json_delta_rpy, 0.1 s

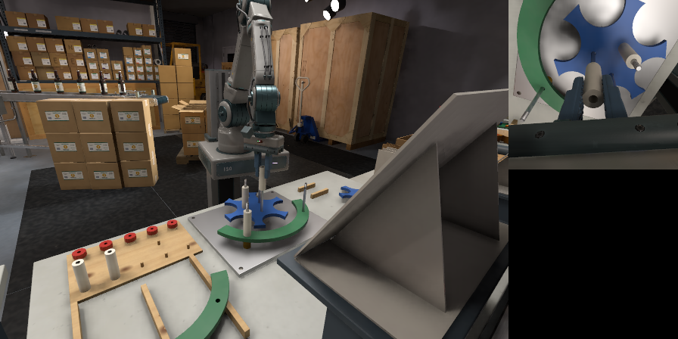R 435 -32 178, 0 0 -100, -77 -63 0, 20. Base. Camera 1098 -338 470, -86 36 -36, 38 93 2

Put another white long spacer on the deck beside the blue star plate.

{"arm": {"position": {"x": 0.0, "y": 0.0, "z": -8.0}, "grip": 0.00}}
